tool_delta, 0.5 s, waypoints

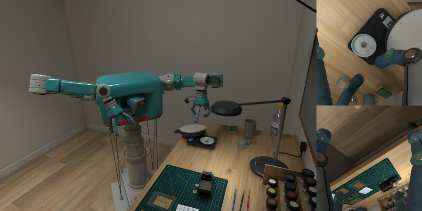R -209 476 968, 37 92 -10, 89 -39 -23, 126, tips 0 -72 123, 72 0 123, 0 72 123, -72 0 123. L 217 479 1070, 0 100 0, -88 0 47, 27, tips 0 20 111, 92 0 113, 0 -21 111, -95 0 109. Camera 666, -2 35 94, 100 5 0

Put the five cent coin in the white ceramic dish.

R500500500m500500500 L504512483500500500501t500499500i502500498m500500500r500500500
